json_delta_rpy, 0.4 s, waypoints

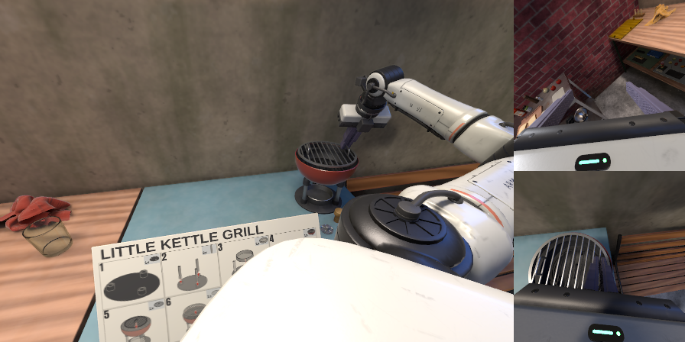R 106 -810 225, 19 -46 -87, -93 -36 -1, 5. L 189 527 435, 80 33 -50, 15 -92 -37, 128. Base. Head -65 32. Camera 108 -81 528, 36 -77 -53, -91 -42 0

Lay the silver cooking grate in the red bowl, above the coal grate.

{"right": {"position": {"x": -2.7, "y": 1.0, "z": -22.0}, "rotation": {"roll": 0.4, "pitch": -0.4, "yaw": -0.2}, "grip": 0.00}, "left": {"position": {"x": 0.7, "y": -0.1, "z": 0.0}}, "head": {"pan": 0.6, "tilt": 0.0}}
